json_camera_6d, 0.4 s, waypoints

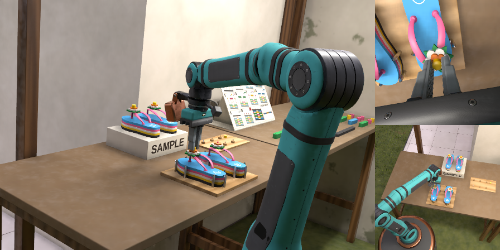R 20 65 1433, -11 96 25, -61 13 -78, 14. Camera 526, 11 -96 -25
{"arm": {"position": [0.020, 0.065, 1.433], "rotation": [0.785, 0.235, -0.573, -0.609, 0.129, -0.782], "gripper": 0.014}}

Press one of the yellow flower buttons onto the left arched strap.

{"arm": {"position": [0.020, 0.062, 1.433], "rotation": [0.785, 0.236, -0.573, -0.610, 0.130, -0.782], "gripper": 0.000}}
